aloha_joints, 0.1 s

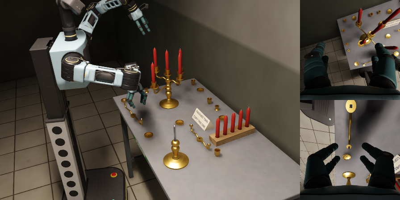R joints 77 13 -103 102 71 -86 68, 365 -2 901, 6 -14 -99, 90 43 0, 54, tips 18 -35 131, 19 35 131, -19 35 131, -19 -34 131. L joints 149 70 -117 116 96 -92 130, 462 321 1260, 45 10 -89, 0 -99 -11, 112, tips 19 66 131, 19 -66 131, -19 -66 131, -19 66 131. Torso joints 769. Base. Camera 366 -1599 1828, 4 87 -50, 99 -9 -7
[2.598, 1.220, -2.045, 2.022, 1.681, -1.605, 2.274, 1.00, 0.019, 0.066, 0.131, 0.019, -0.066, 0.131, -0.019, -0.066, 0.131, -0.019, 0.066, 0.131, 1.348, 0.220, -1.792, 1.787, 1.234, -1.504, 1.183, 0.49, 0.018, -0.035, 0.131, 0.019, 0.035, 0.131, -0.019, 0.035, 0.131, -0.019, -0.034, 0.131, 0.769, 0.000, 0.000, 0.000]

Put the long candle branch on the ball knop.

[2.598, 1.220, -2.045, 2.022, 1.682, -1.604, 2.274, 1.00, 0.019, 0.066, 0.131, 0.019, -0.066, 0.131, -0.019, -0.066, 0.131, -0.019, 0.066, 0.131, 1.224, 0.065, -1.805, 1.622, 1.180, -1.404, 1.233, 0.48, 0.018, -0.035, 0.131, 0.019, 0.035, 0.131, -0.019, 0.035, 0.132, -0.019, -0.034, 0.131, 0.769, 0.000, 0.000, 0.000]
